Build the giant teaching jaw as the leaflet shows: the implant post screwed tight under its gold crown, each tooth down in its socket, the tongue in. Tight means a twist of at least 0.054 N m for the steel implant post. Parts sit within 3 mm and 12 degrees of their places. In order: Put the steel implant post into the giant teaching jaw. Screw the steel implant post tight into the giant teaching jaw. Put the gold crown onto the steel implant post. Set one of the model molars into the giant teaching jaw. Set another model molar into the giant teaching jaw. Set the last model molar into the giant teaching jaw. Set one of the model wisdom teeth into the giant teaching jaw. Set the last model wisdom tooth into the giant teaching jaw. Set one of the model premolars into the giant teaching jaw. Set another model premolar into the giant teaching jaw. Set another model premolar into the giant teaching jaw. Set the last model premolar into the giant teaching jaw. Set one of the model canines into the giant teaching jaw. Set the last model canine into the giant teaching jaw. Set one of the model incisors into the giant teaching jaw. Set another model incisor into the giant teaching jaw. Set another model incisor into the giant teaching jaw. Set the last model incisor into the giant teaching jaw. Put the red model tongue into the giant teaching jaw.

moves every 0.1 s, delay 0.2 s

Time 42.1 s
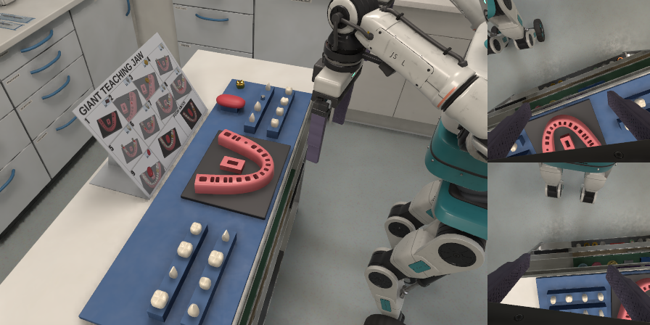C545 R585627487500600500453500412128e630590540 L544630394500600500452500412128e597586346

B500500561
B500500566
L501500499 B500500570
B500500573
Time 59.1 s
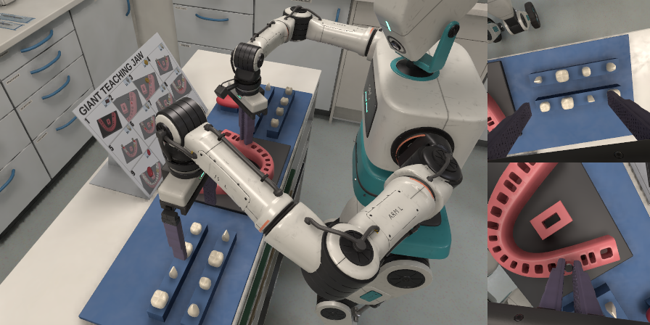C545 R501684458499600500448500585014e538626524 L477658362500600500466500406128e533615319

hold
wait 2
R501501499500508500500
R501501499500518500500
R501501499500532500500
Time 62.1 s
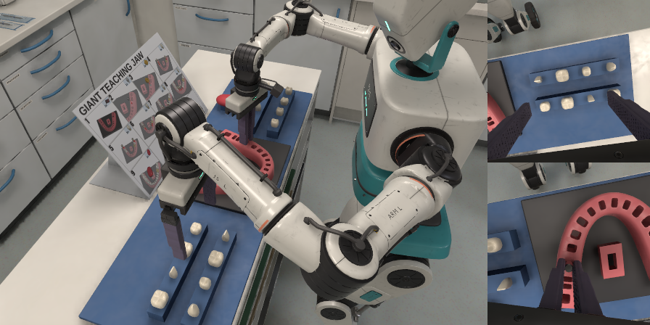C545 R501685458499600501426500432014e538621523 L477657362500600500466500406128e533615319

R501501499499549500500
R501501499499541500500
R501501499500531500500e501497501
R501501499500517500500
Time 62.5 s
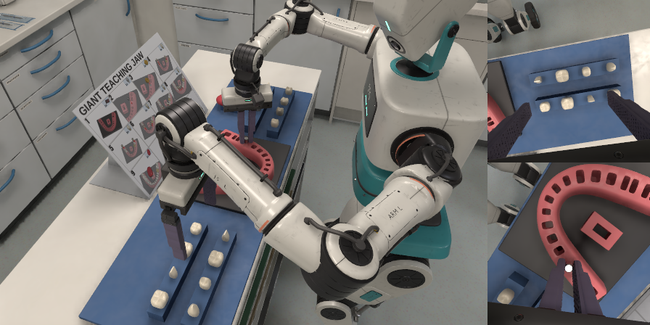C545 R501685458500600501400500497014e538620523 L477658362500600500466500406128e533615319

hold
hold
R500500500500500500500
hold
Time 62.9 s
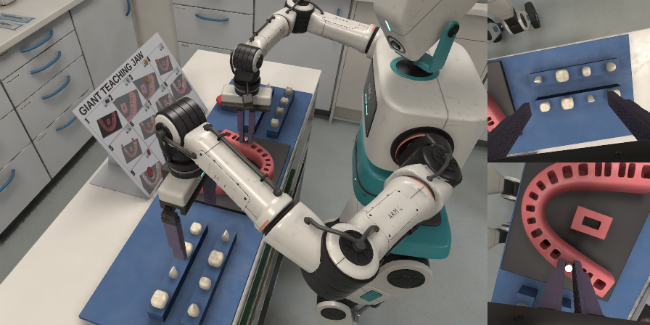C545 R501685458500600501401500512014e538619523 L477658362500600500466500406128e533615319

hold
hold
R500500500500500500515
R500500500500500500508
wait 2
R500500500500499500500
R501500499500493500500
R502501499500484500500
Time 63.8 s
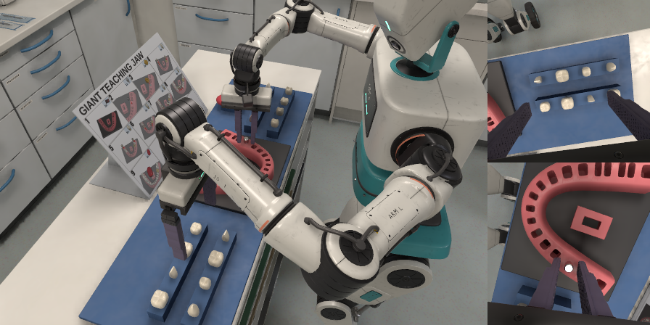C545 R501685458500600501401500512022e538619523 L477658362500600500466500406128e533615319

R501501499500469500500
R500501500500455500500
R500501500500448499500
R500500500500446499500e500501500
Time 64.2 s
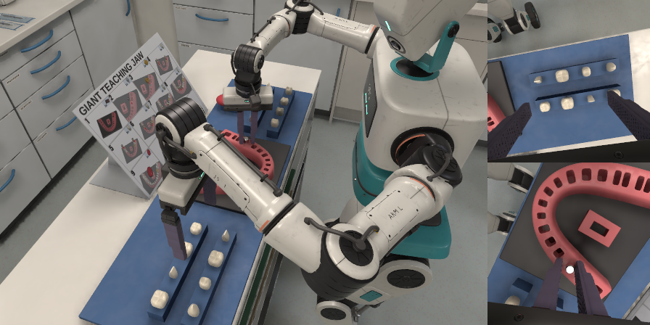C545 R502685458499600501403500477022e538621524 L477658362500600500466500406128e533615319

R500499500500446500500
R500500500501446500500
R500500500501446499500
R500500500501446499500e499500498
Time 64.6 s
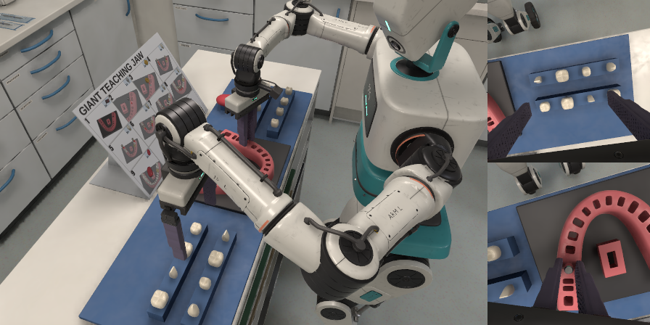C545 R502685458499600500451500413022e538622524 L477658362500600500466500406128e533615319

R500500500500446500500
R500500500500446500500
R500501500500446499500
R500500500501446499500
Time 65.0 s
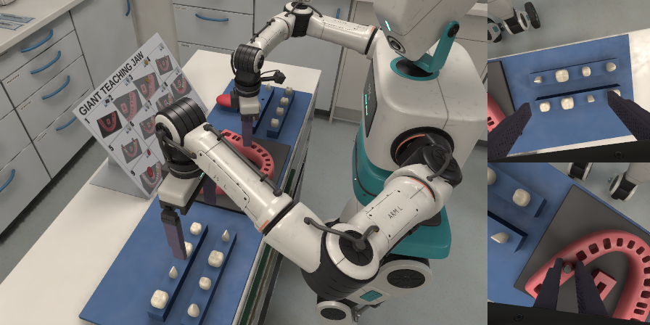C545 R502685458499600500531501405022e538623524 L477658362500600500466500406128e533615319

R500500500501446500500e500500500
R500500500500446500500
R500500500500446499500
R500500500500446499500e500501500
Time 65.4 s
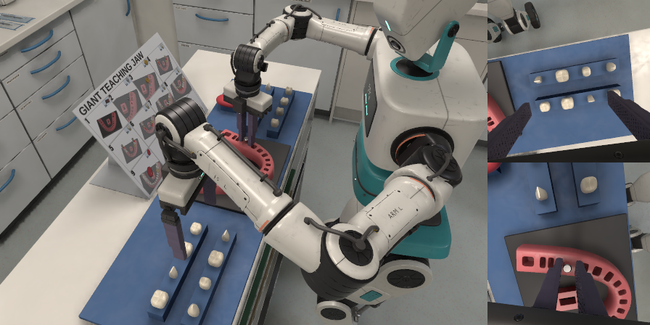C545 R502685458500600501591501458022e538624523 L477658362500600500466500406128e533615319

R500500500500446500500
R500500500500446500500
R500500500501446500500
R500500500501446500500e500500500
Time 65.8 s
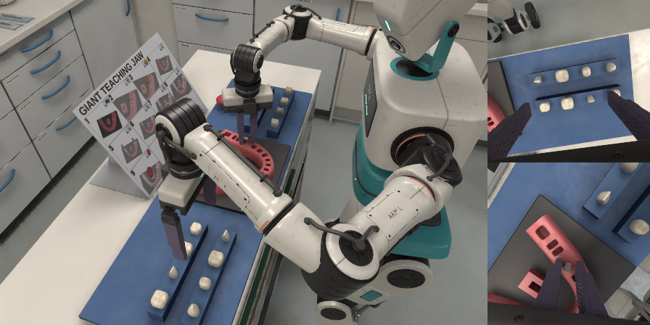C545 R502685458500600500592500538022e538625523 L477658362500600500466500406128e533615319

R500500500500446500500
R500500500500446500500
R500500500500454499500
R500500500500466499500e500499500
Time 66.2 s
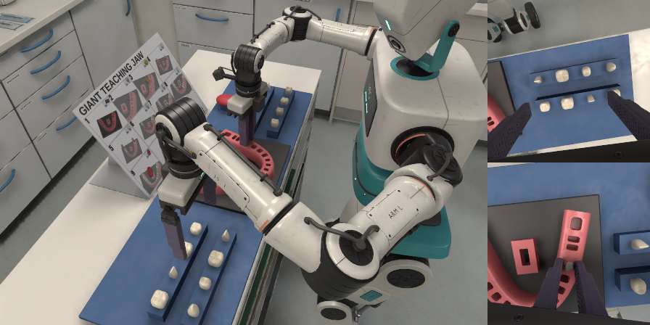C545 R502685458500600501534500594022e537626523 L477657362500600500466500406128e533615319

R500500500500480500500
R500500500
hold
R500500500500501500486
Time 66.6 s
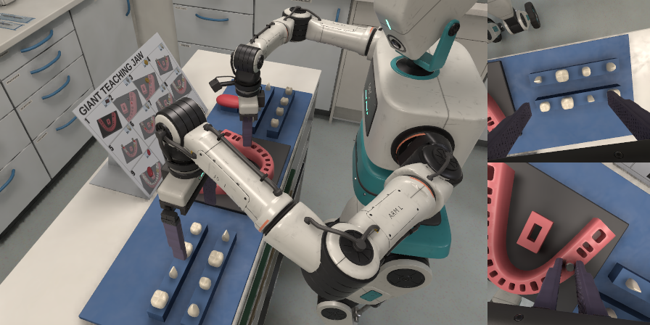C545 R502685458500600501491499600022e537626523 L477658362500600500466500406128e533615319

hold
R500500500500500500500
hold
hold
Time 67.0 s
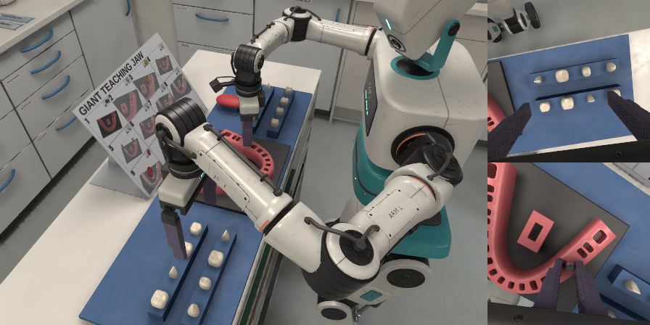C545 R502685458500600501491499600022e537626523 L477658362500600500466500406128e533615319

hold
hold
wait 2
R500500498500507500500
R500500498500516500500
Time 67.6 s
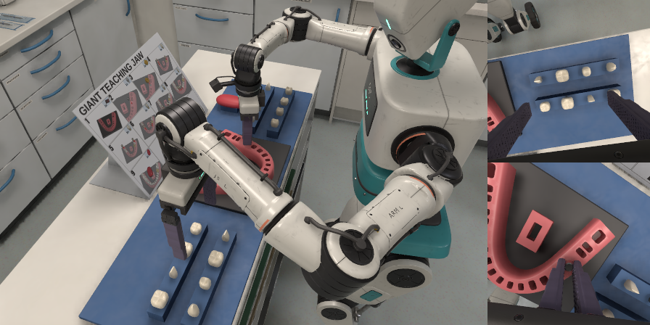C545 R502685458500600501491499600014e537626523 L477658362500600500466500406128e533615319

R500500498499530500500
R500500499499545501500e501499502
R500500499500553501500
R500500499500554500500e500496499
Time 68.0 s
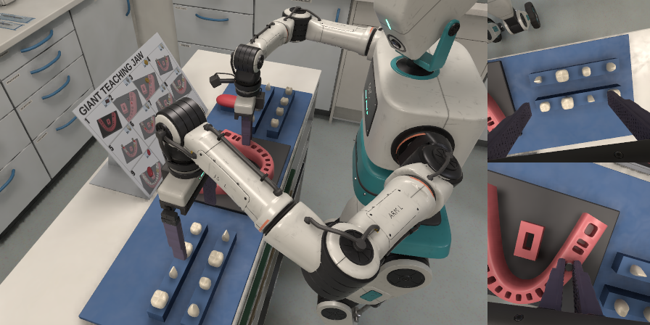C545 R502685458500600500535500594014e537626523 L477658362500600500466500406128e533615319

R500500500500554500500
R501500500500554501500
R501500500500554501500
R501500500499554500500e501498502
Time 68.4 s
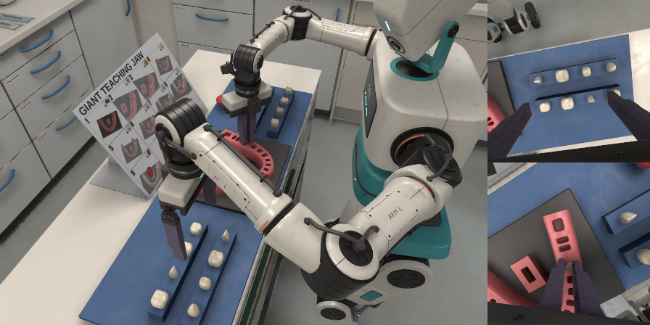C545 R502685458499600501593500537014e537625523 L476658362500600500466500406128e533615319

R502500501499554500500
R502500501500554500500
R503500501500554500500e500496499
R503500501500554500500
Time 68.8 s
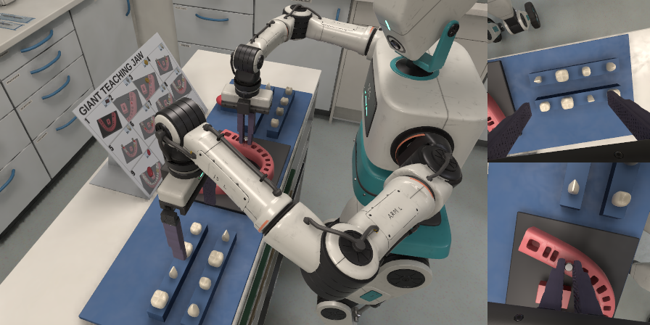C545 R501685458499600500590501457014e538624523 L476658362500600500466500406128e533615319

R504500500500554499500
R504500500500554499500
R504500500499554499500e500497500
R504500499499554499500e501494501
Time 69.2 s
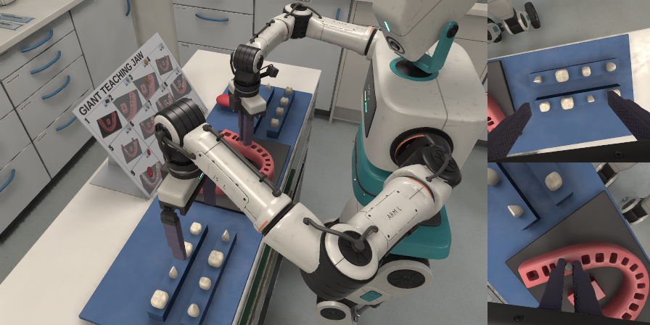C545 R501685458499600501529501404014e538623523 L476658362500600500466500406128e533615319

R504500499500554500500
R504500498500554500500
R504500498499554499500
R504500498498554499500
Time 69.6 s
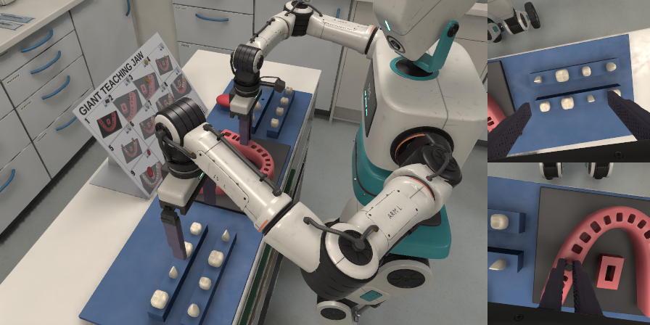C545 R501685458498600501449500414014e538622523 L476658362500600500466500406128e533615319

R504500497499554500500e501497501
R503500497499553500500e501494500
R503500497499545500500
R503500497499534500500
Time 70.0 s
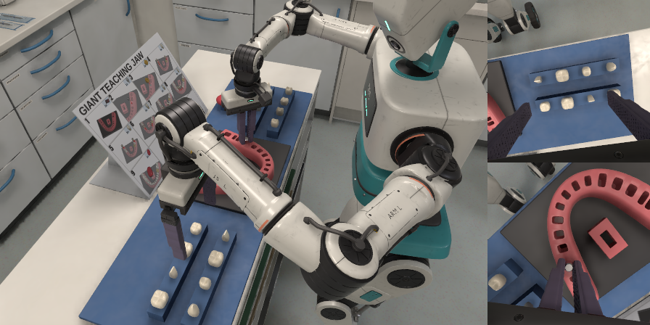C545 R501685459499600502402500479014e538620523 L476658362500600500466500406128e533615319

R502500497499519500500
hold
R502500497499501500500
hold
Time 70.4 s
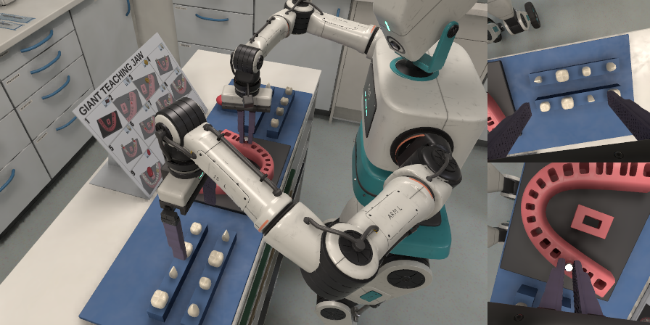C545 R501685459500600502401499513014e538620523 L477658362500600500466500406128e533615319

hold
R500500500500500500500
hold
hold
hold
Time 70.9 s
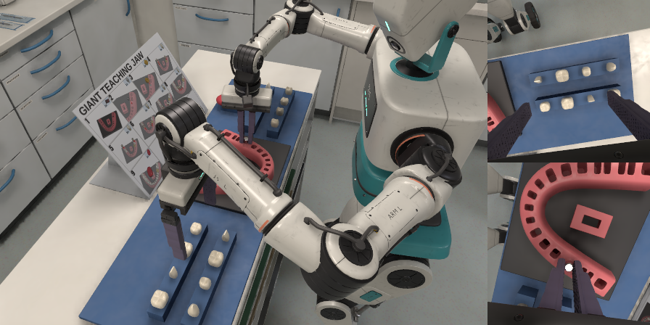C545 R501685459500600502401499514014e538620523 L477658362500600500466500406128e533615319

R500500499500500500514
R500500500500500500508
hold
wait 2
R500500500
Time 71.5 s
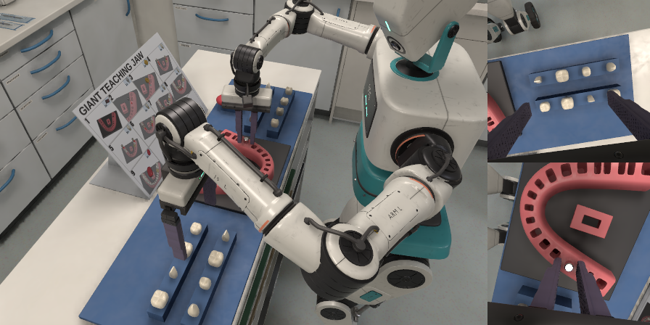C545 R501685459500600502401499514022e538620523 L477658362500600500466500406128e533615319

hold
R501500499499494500500
R501499497499485500500
R501499498500472500500
R501500499500457499500
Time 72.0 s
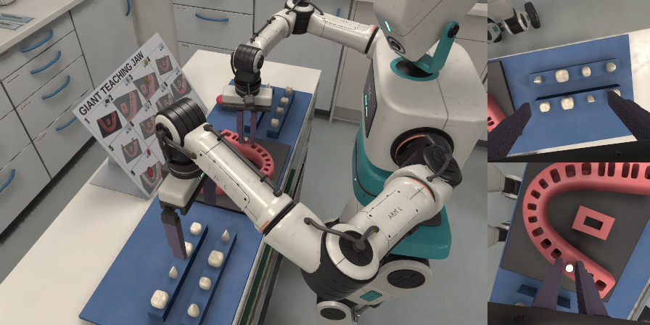C545 R502685458499600501400499503022e538620524 L477658362500600500466500406128e533615319

R500501500500449499500
R500500500501446500500e500500500
R500500500501445500500
R500500500500446499500
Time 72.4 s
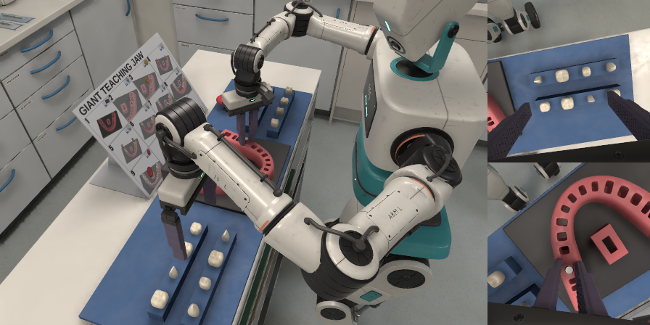C545 R502685458499600501423500436022e538622524 L477658362500600500466500406128e533615319

R500500500500446499500
R500500500501446500500e500501500
R500500500501446500500
R500500500501445499500
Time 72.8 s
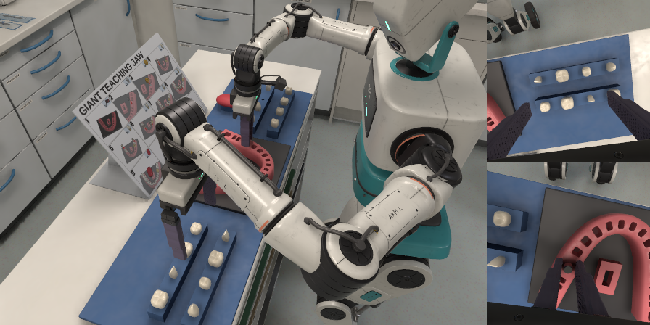C545 R502685458499600500496500400022e538623524 L477658362500600500466500406128e533615319

R500500500500445499500
R500500500500446499500e500500500
R500500500500446500500
R500500500500446500500
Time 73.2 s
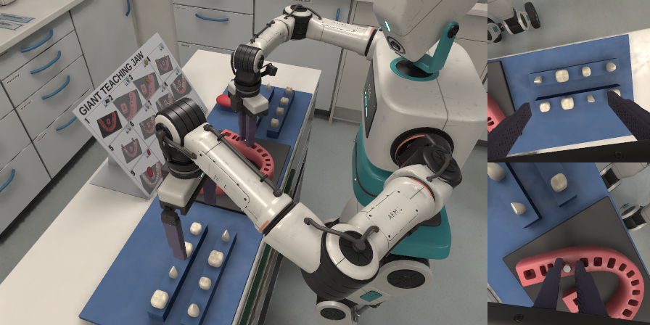C545 R502685458500600500571500430022e538624523 L477658362500600500466500406128e533615319

R500500500501446500500
R500500500501446500500e499500498
R500500500500446499500
R500500500500446499500
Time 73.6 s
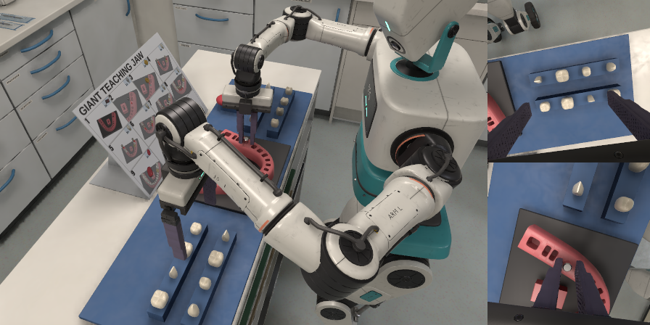C545 R502685458500600501600500505022e537625523 L477658362500600500466500406128e533615319

R500500500500445500500e500500500
R500500500500445500500
R500500501500446500500
R500500500500446500500
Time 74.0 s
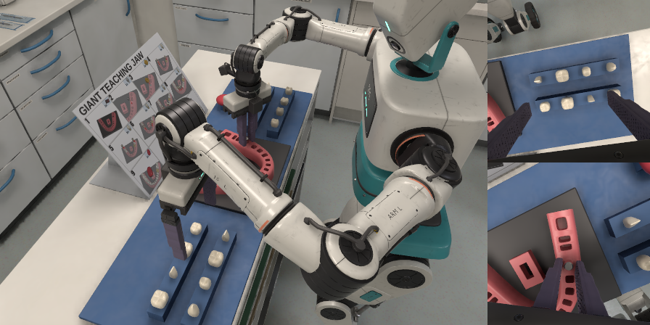C545 R502685458500600500563500577022e537626523 L477658362500600500466500406128e533615319

R499500500500453500500e499499498
R500500500501463500500
R500500500500477500500
R500500500500491500500
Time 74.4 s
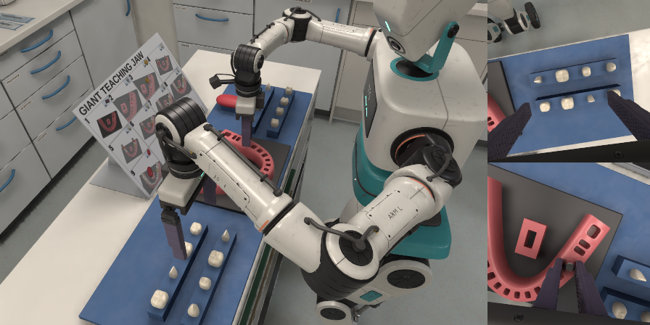C545 R502685458500600501498499600022e537626523 L477658362500600500466500406128e533615319

hold
R500500500500500500486
hold
hold
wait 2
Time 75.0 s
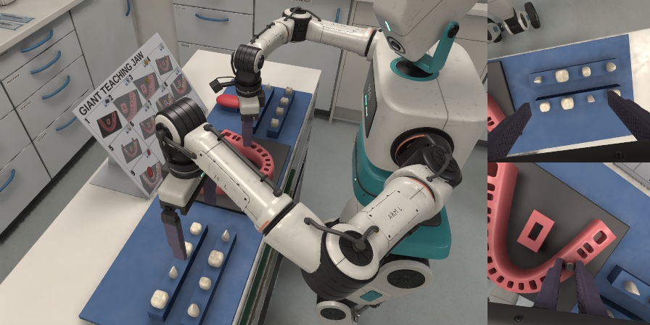C545 R502685458500600501490499599022e537626523 L477658362500600500466500406128e533615319

hold
hold
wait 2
R500500498500505500500
R500500498500513500500
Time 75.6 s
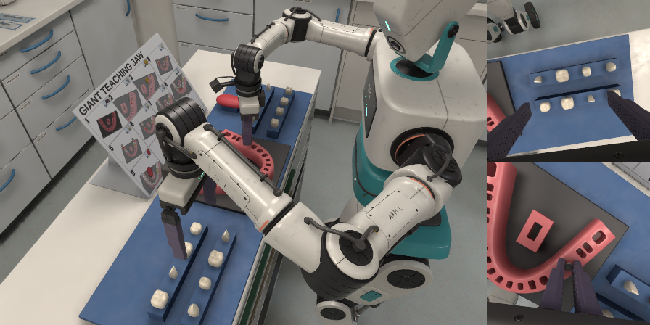C545 R502685458500600501490499599014e537626523 L477658362500600500466500406128e533615319

R500500498499527500500
R500500499499543501500
R500500499499552501500e501498502
R500500499500554500500
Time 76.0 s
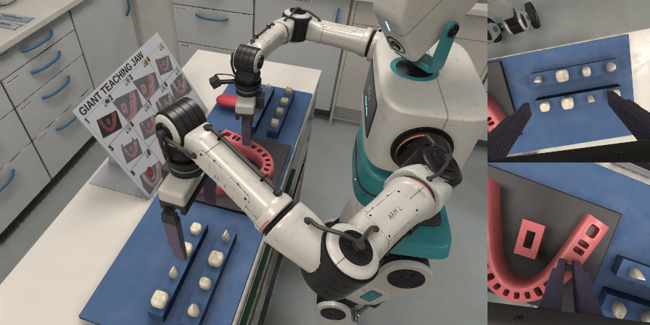C545 R502685458500600501530499595014e537627523 L477658362500600500466500406128e533615319

R500500500500554500500
R501500500500554501500e501496501
R501500500500555501500
R501500500500555500500
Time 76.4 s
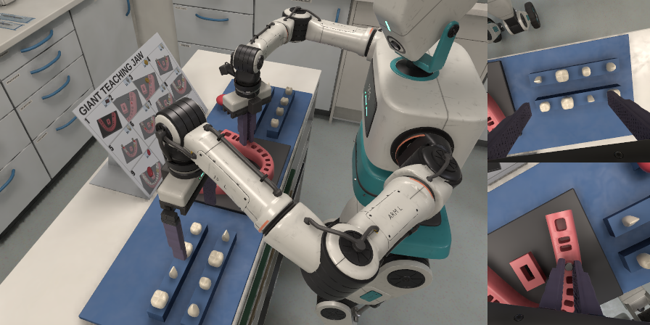C545 R502685458499600501591500542014e537625523 L477658362500600500466500406128e533615319

R502500500499554500500
R502500501499554500500e501496502
R502500501500554500500
R503500500500554499500
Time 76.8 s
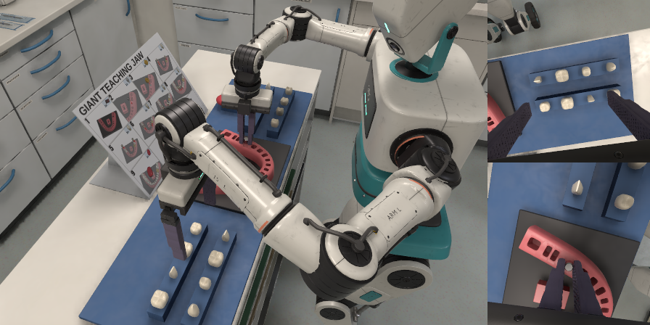C545 R501685458499600500592501461014e538625524 L476658362500600500466500406128e533615319

R503500500500554499500
R504500500500554500500
R504500500500554500500e501495501
R504500499499554499500e501495501
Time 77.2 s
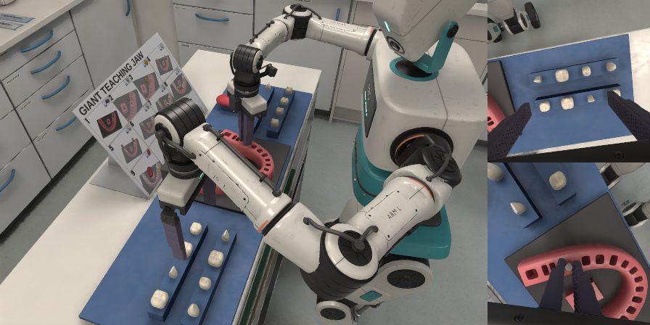C545 R501685458499600501534501406014e538624523 L476658362500600500466500406128e533615319

R504500499499554499500e500498500
R504500499499554499500e500499500
R504500498499554500500e500496499
R504500498499553500500
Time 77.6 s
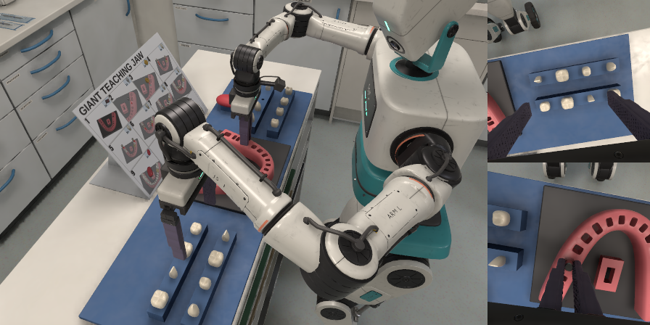C545 R501685458499600501453500412014e538622524 L476658362500600500466500406128e533615319

R504500497499553500500
R503500497499554499500
R503500497498547500500
R503500497498536500500e501496501
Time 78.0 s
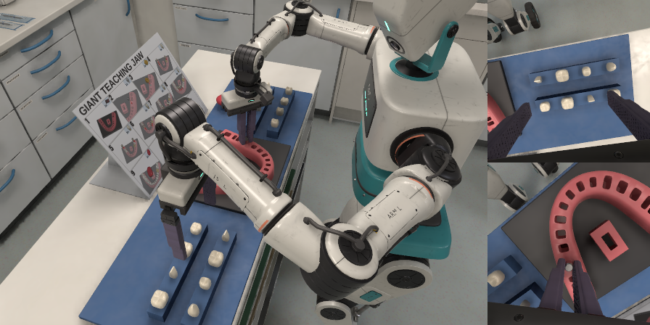C545 R501685459500600502403500474013e538621523 L476658362500600500466500406128e533615319

R502500497499523500500
R502500497
hold
hold
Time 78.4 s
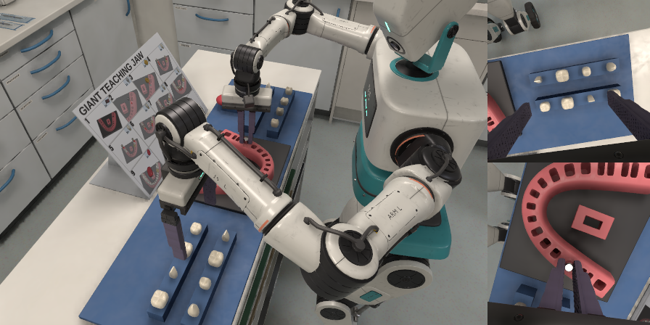C545 R501685459499600501401499512014e538620523 L477658362500600500466500406128e533615319

R500500500500500500500
hold
hold
hold
R500500499500500500514
R500500499500500500508
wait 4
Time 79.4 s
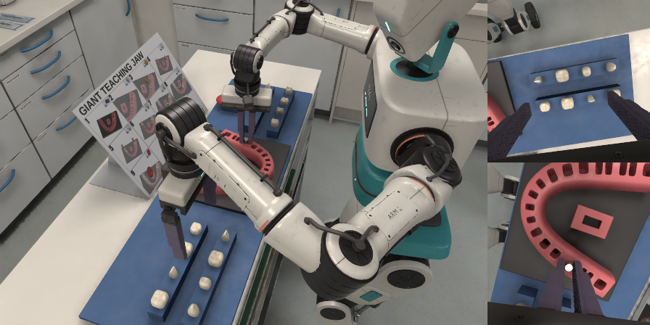C545 R501685458500600501401499512024e538620523 L477658362500600500466500406128e533615319

R500500501500499500500
R501500499499492500500
R502499498499483500500
R501499499500468499500
